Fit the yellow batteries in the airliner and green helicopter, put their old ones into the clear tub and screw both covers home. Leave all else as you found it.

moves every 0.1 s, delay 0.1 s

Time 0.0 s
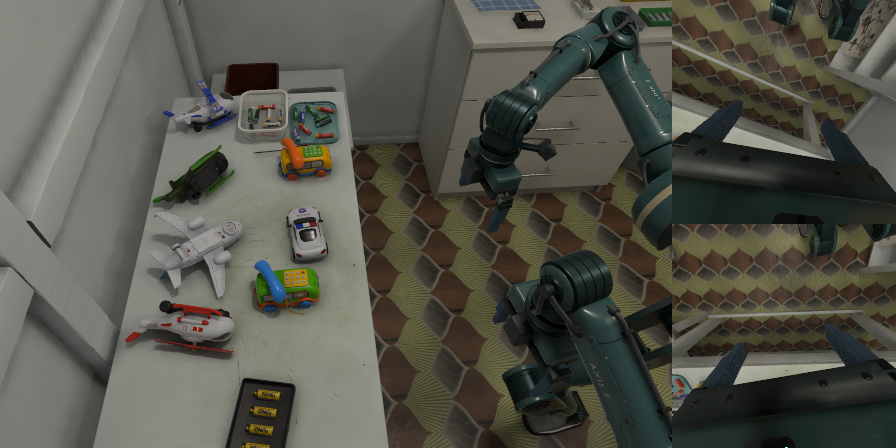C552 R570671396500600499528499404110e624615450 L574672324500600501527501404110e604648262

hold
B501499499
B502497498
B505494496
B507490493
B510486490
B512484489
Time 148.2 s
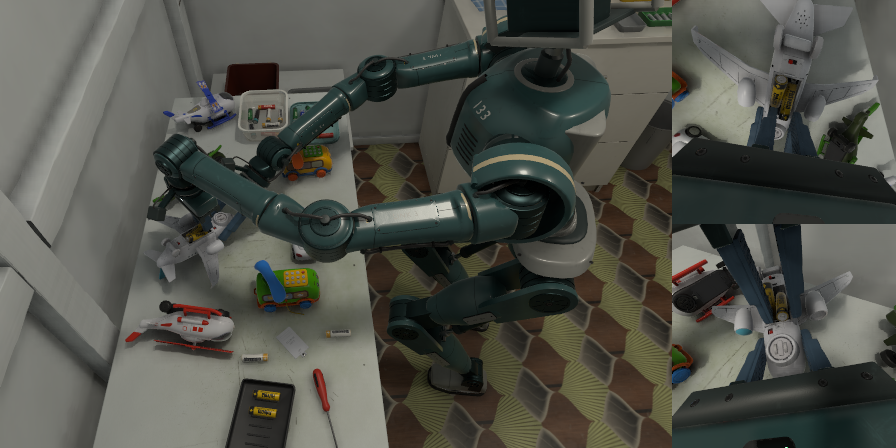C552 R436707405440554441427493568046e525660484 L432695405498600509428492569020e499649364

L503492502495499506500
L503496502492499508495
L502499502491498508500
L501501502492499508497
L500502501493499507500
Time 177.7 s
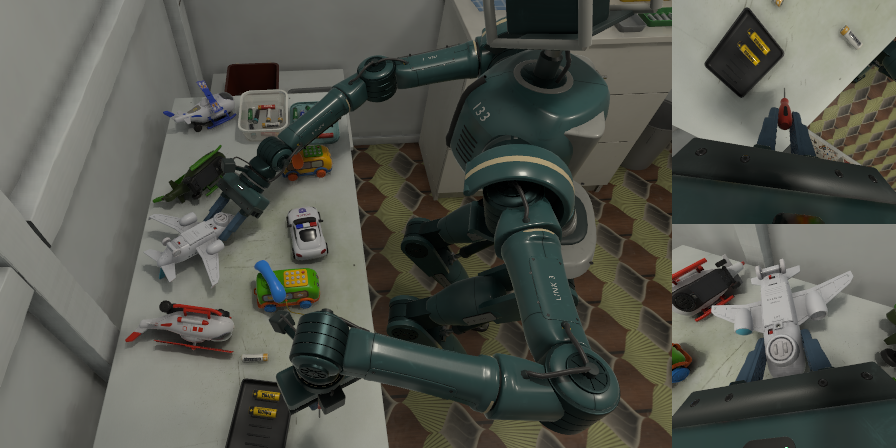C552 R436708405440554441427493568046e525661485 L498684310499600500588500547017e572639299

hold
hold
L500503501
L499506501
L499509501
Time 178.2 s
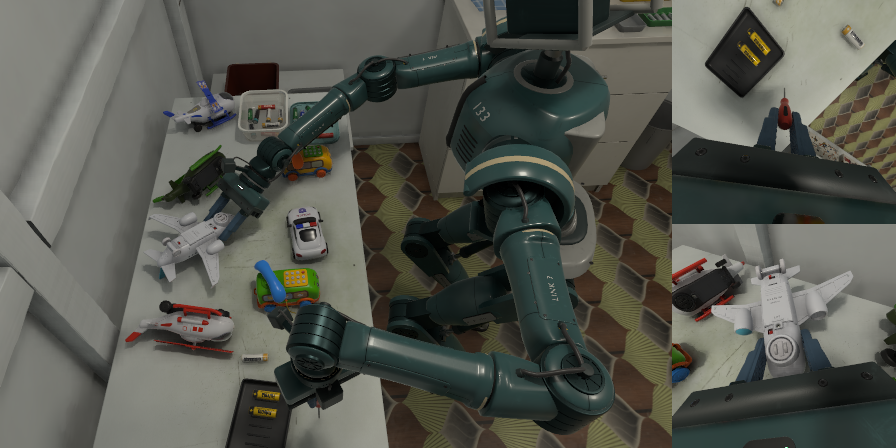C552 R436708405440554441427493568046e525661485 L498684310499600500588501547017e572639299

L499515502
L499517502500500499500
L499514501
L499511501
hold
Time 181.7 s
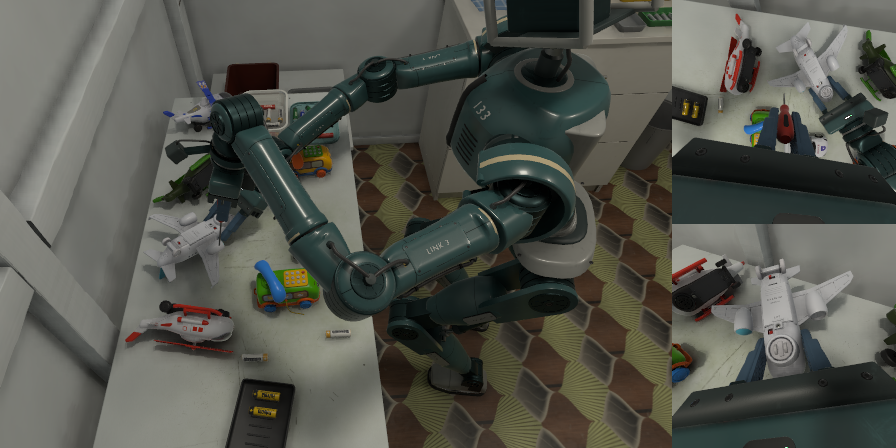C552 R436708405440554441427493568046e525662485 L449663390476597496493502600017e506638343

L477512541503486496500e483493547
L483517530502492497500
L490517516501496498500
L496513506
L499507501
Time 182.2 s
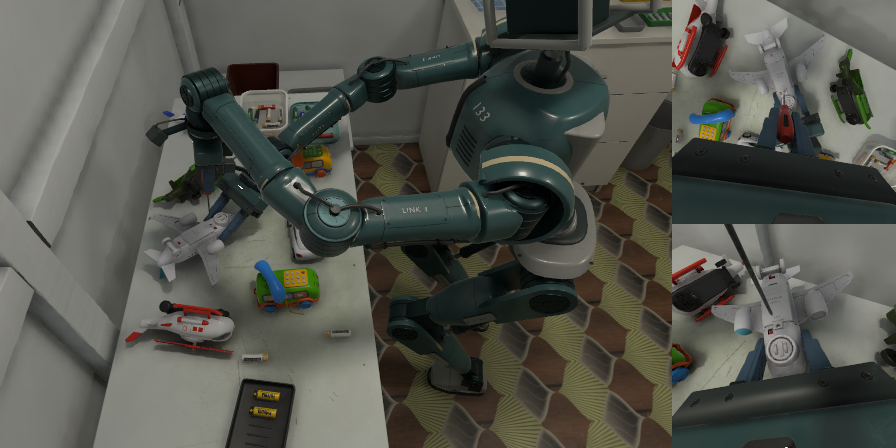C552 R436708405440554441427493568046e525661485 L440670407484599495474500597017e500638359

L500503500
hold
hold
L500502499
L500504498501496500500
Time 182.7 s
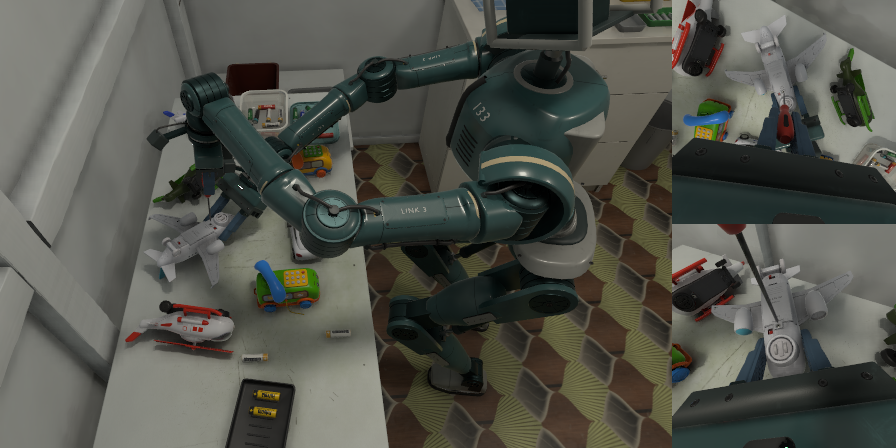C552 R436708405440554441427493568046e525661485 L440672407483599496474500597017e500638359

L500503498504477501500
L500500499508456502500
L500499500509447502500
L500500501509445502500
L500501501509445502500
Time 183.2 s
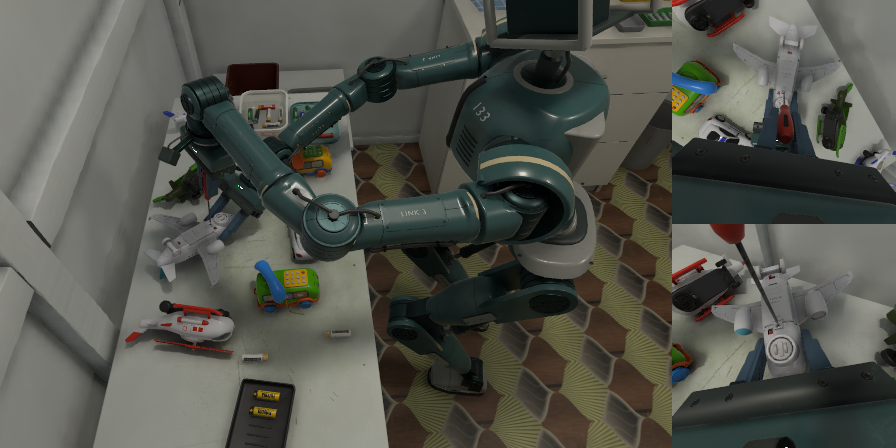C552 R436708405440554441427493568046e525661485 L439673407483598496420489559017e500640359

L500500500510445502500
L500500500510445502500
L500500500509449502500
L500500500505468501500
L500500500502489500500
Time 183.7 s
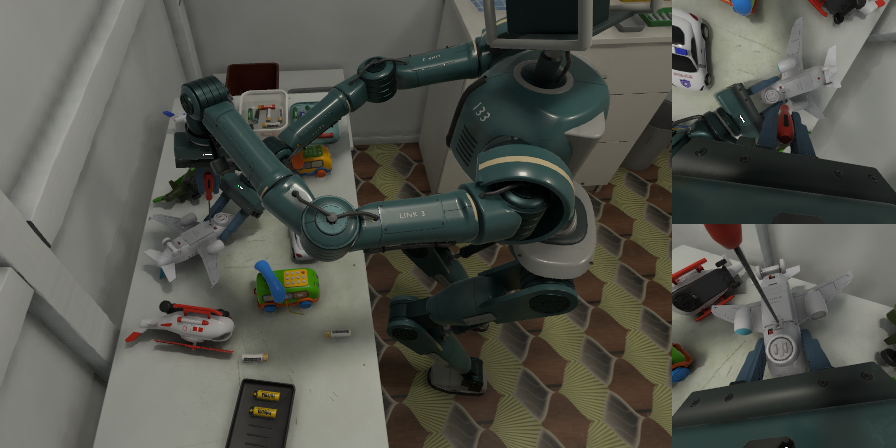C552 R436708405440554441427493568046e525661485 L439673407483598496406483469017e500642359

hold
hold
hold
L501501500
L501503500
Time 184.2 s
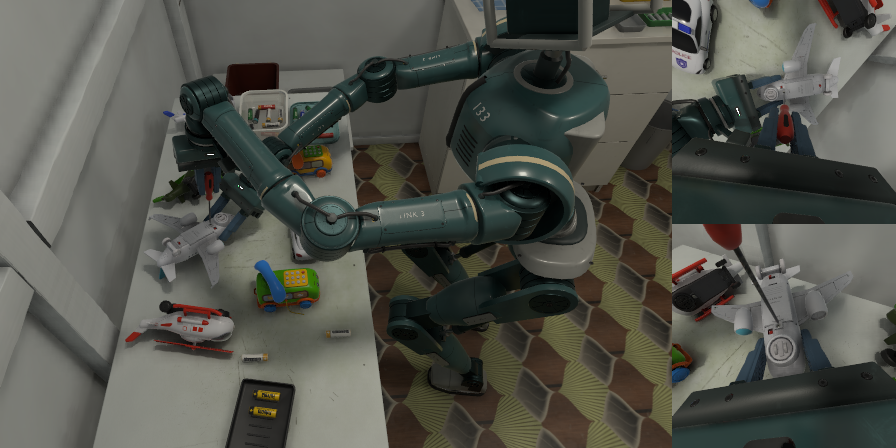C552 R436708405440554441427493568046e525661485 L439673407484599496410483460017e500642360

L500504500
L499504500
L499504500
L500505500
R500500500 L500500500
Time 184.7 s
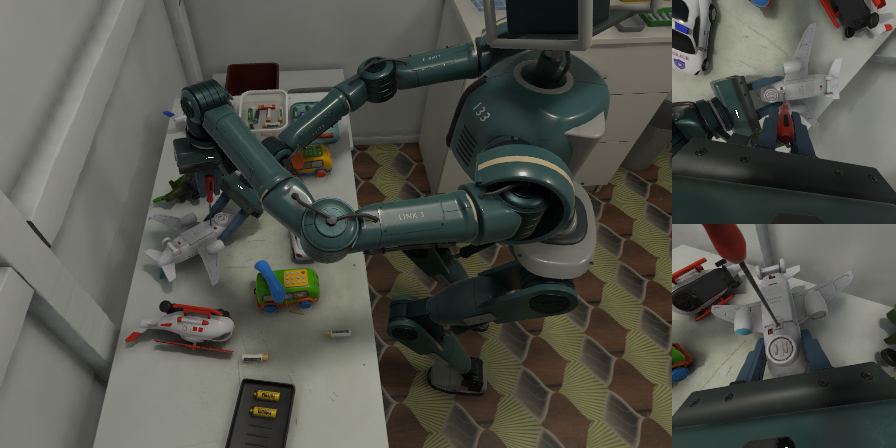C552 R436708405440554441427493568046e525662485 L439675407484599496410483460017e500643359

hold
hold
hold
hold
hold
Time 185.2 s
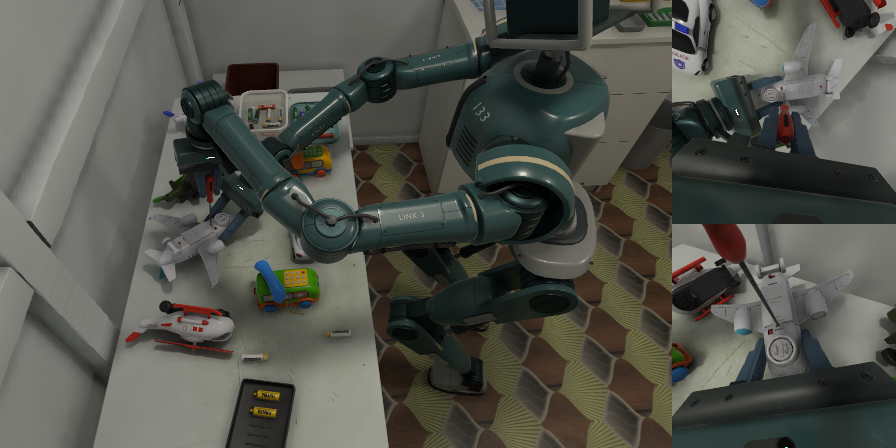C552 R436708405440554441427493568046e525662485 L439675407484599496410483460017e500643359

L500500500
L500503500
L499505500499504500500
L499505499496523500500
L499504499492544499500
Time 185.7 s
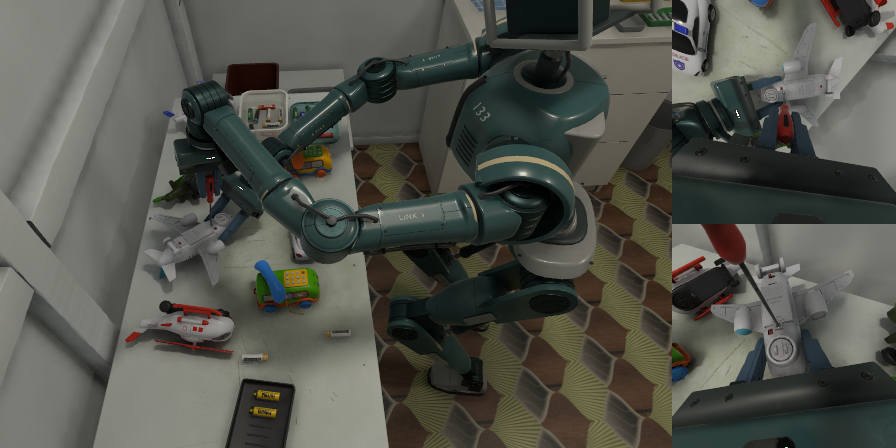C552 R436709405440554441427493568046e525662485 L439675407484599496409484463017e500643359

L499503499491553499500
L499503500491555498500
L499503500490555498500
L499504500490555499500
L500504500491556499500
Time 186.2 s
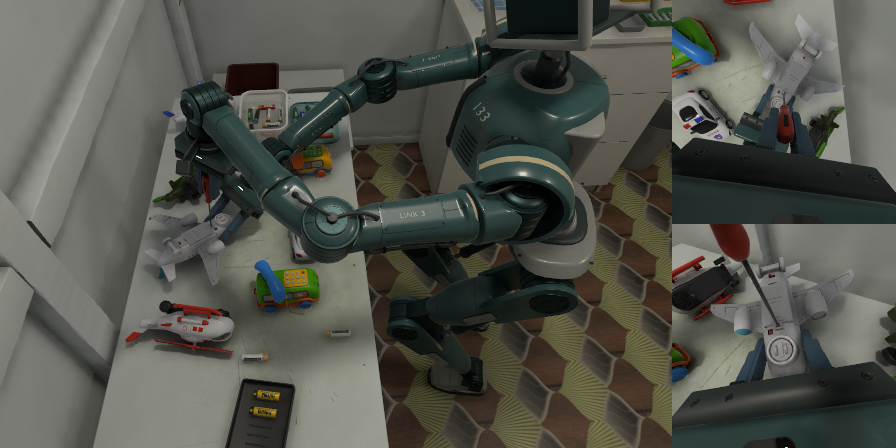C552 R436709405440555441427493568046e525662485 L439675407484599496423490563017e500641359

L499504499491556498500
L499504500491555498500
L499504500491555498500
L500504500491556498500
L500504500491556498500
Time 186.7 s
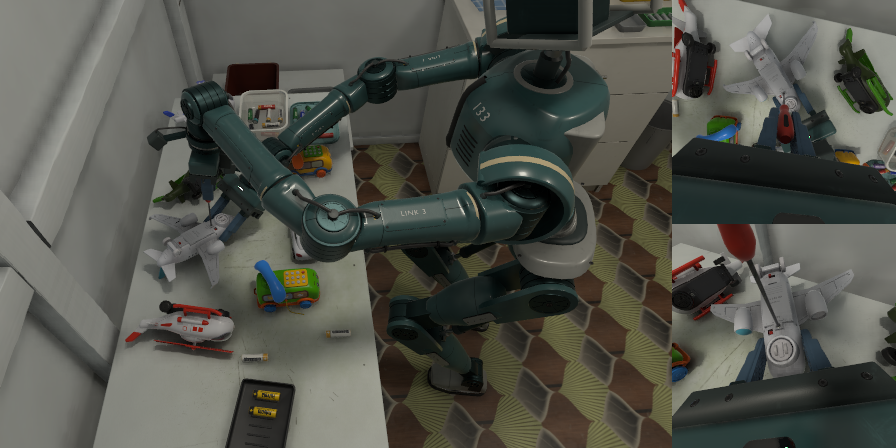C552 R436709405440555441427493568046e525662485 L439675407484599496507505600017e501639358

L500504500491556498500
L500504500491555498500
L500504500491555498500
L500504499491556498500
L499504499491556498500
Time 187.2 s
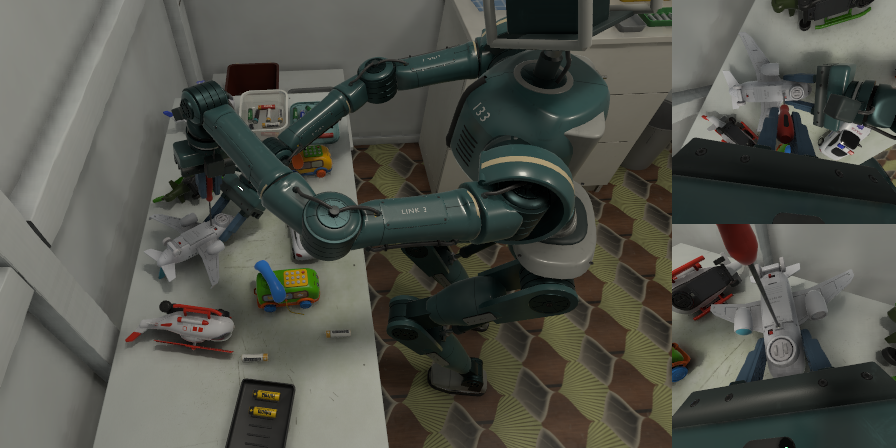C552 R436709405440555441427493568046e525662484 L439675407484599496594517530017e501638358

L499504500491555498500
L500504500490555498500
L500504500490555498500
L500504499491556498500
L499504499491555498500
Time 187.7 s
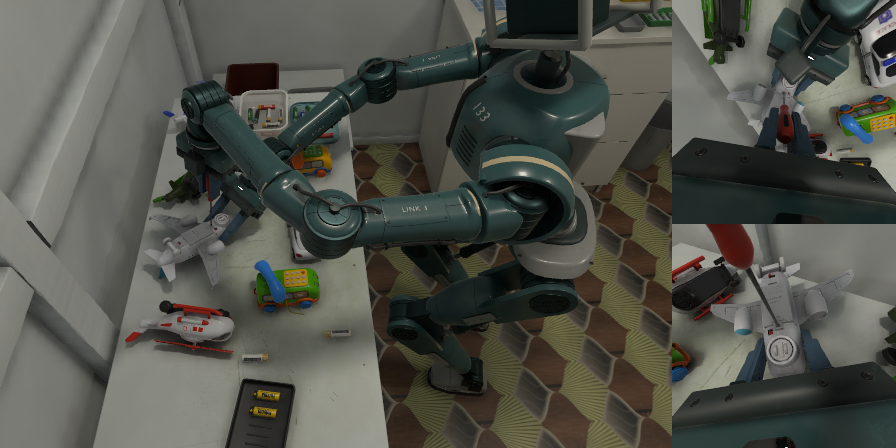C552 R436709405440555441427493568046e525662484 L439675407484599495579510439017e501637358

L499504499491555498500
L499504500490556498500
L499504500490556498500
L500503499491551499500
L501498499495532499500
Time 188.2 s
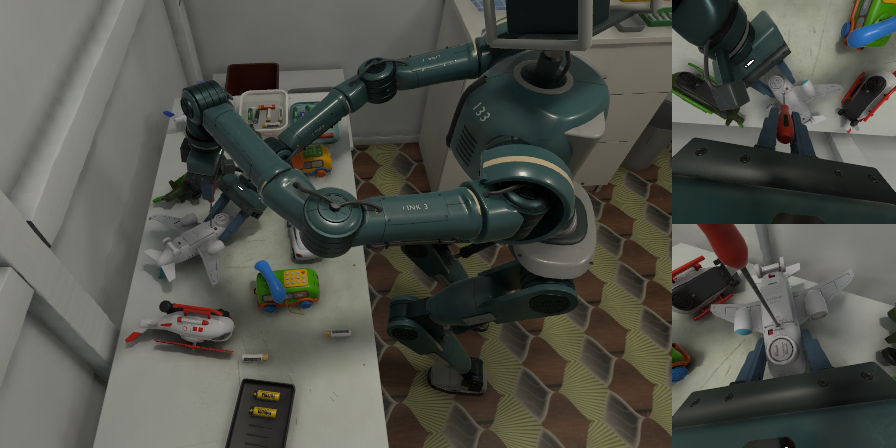C552 R436709405440555441427493568046e525662484 L439675407484599495476491403017e501636358

L501494500499507500500
L501495501504479501500
L500497500508456502500
L500499499509447502500
L500500500509446501500
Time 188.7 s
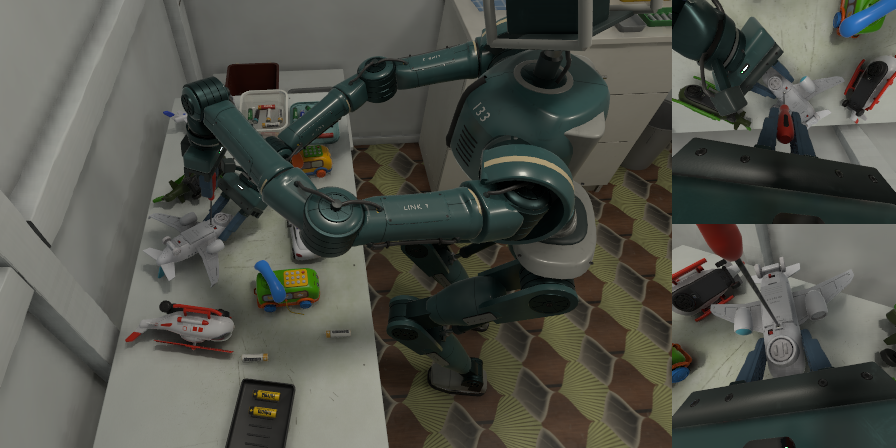C552 R436708405440554441427493568046e525661485 L440673407483599496492494400017e501635358

L500500501509446502500
L500500500509445502500
L500500500510445502500
L500500500510446502500
L500500500509446502500
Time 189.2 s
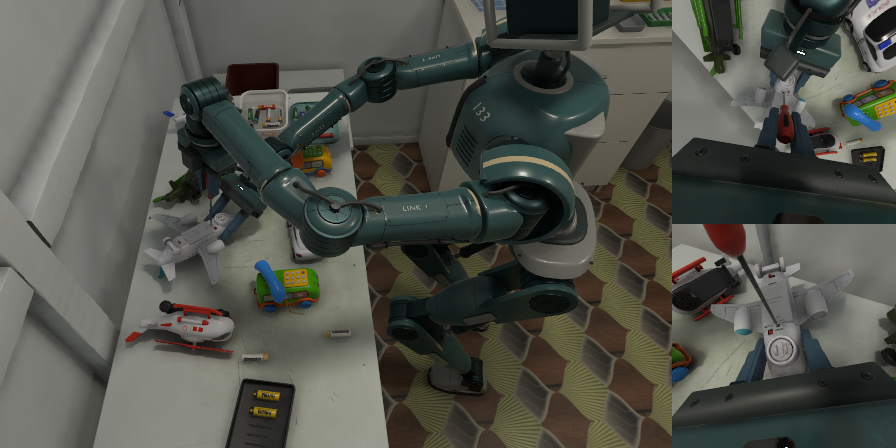C552 R436708405440554441427493568046e525662485 L440673407484599496588512454017e501637358

L500500500509445502500
L500500500509445502500
L500499500509445502500
L500499500509445502500
L500500500509445502500
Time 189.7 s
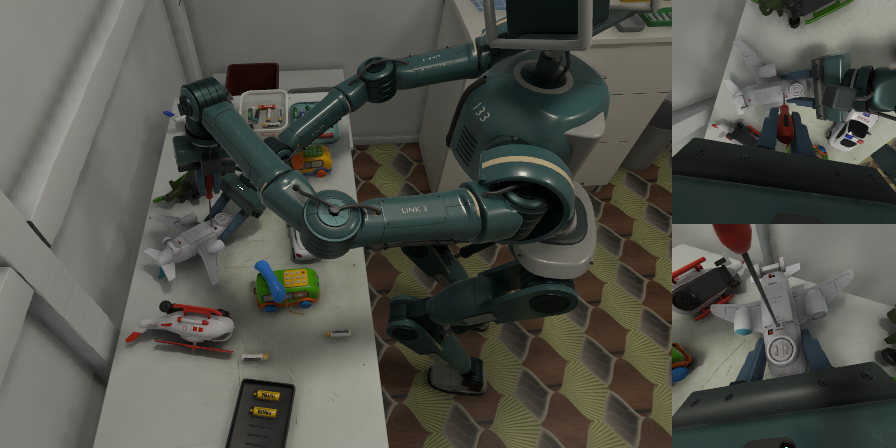C552 R436708405440554441427493568046e525662485 L439673407484599496587516546017e501637359

L500500500509445502500
L500500500509445502500
L500500500509445503500
L500500500509446503500
L500499500510446502500
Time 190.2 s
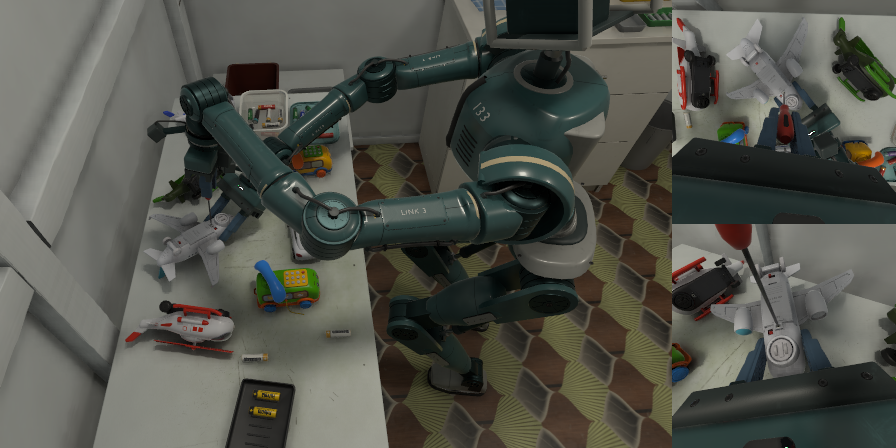C552 R436708405440554441427493568046e525662485 L439673407483598496491502600017e501639358

L501500500510445502500
L501500499509445501500
L500500500509445501500
L500500500509445502500
L500500500509445502500
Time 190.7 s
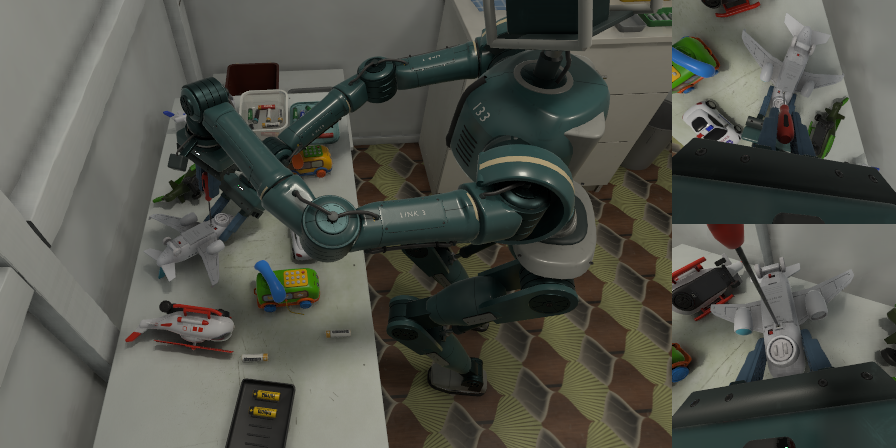C552 R436708405440554441427493568046e525662485 L439673407484599496409487540017e500641359

L500499500509445502500
L501500500508449502500
L501500500505469501500
hold
L500500501501498500500
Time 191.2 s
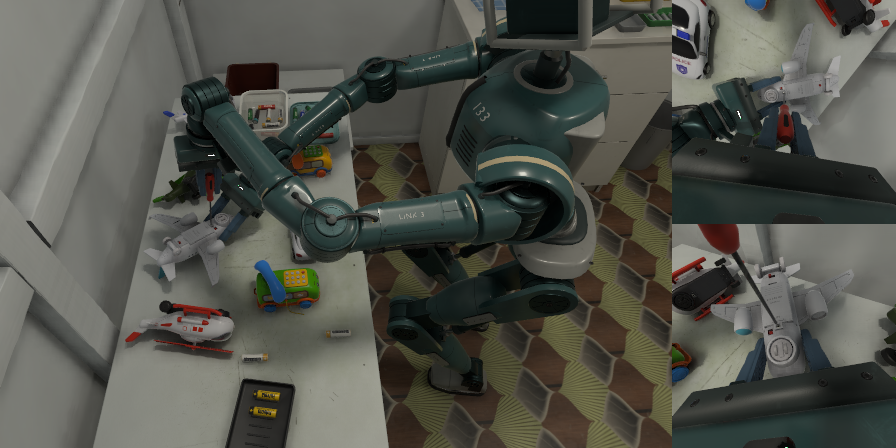C552 R436708405440554441427493568046e525662485 L440673407484599495410483461017e500642360

hold
L500500500
hold
L500501500
L499504500
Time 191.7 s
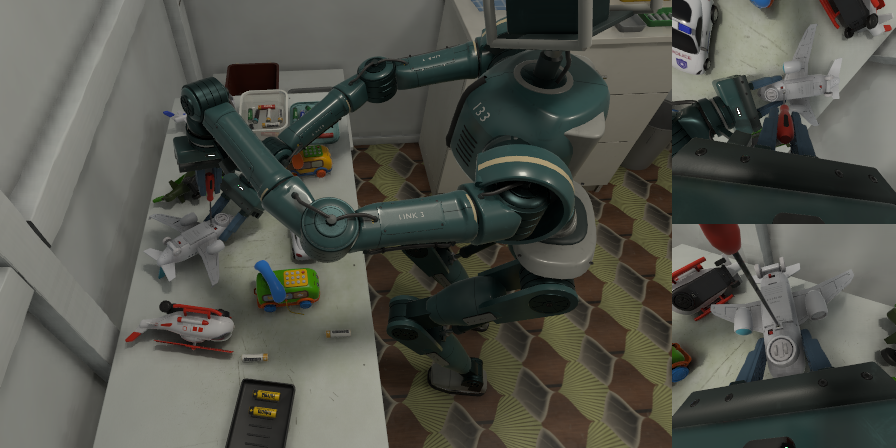C552 R436708405440554441427493568046e525662485 L440673407484599496410484460017e500642360

L499506499
L499506499499504500500
L500504500496523500500
L500503500492544499500
L500503500491553498500
